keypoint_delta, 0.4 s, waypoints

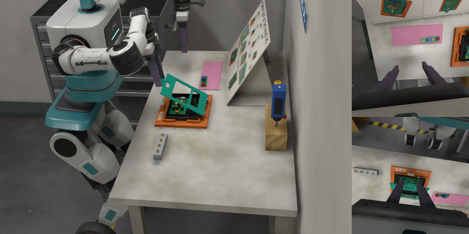R -123 857 1487, 18 98 -3, 16 0 99, 44. L -23 872 1805, 0 100 0, -7 0 -100, 82. Base. Camera 1000, -4 57 82, 100 7 0

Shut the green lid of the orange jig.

R475572504499501505497501497 L500500500
